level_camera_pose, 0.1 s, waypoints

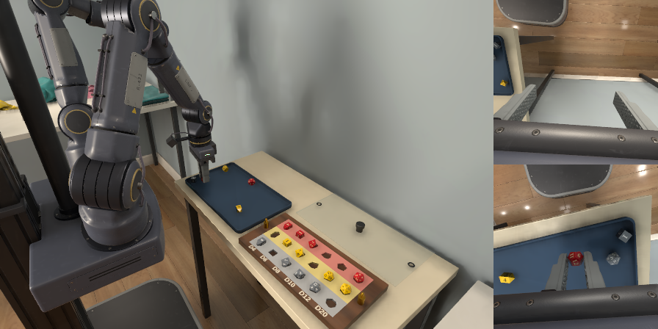R -151 516 834, 0 100 0, -46 0 89, 22. L -314 325 1130, 0 100 0, -53 0 85, 110. Base. Camera 1363, -1 49 87, 100 2 0
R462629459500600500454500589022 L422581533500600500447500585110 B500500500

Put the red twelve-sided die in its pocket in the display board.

R475627447500600500458500591000 L422581532500600500447500585110
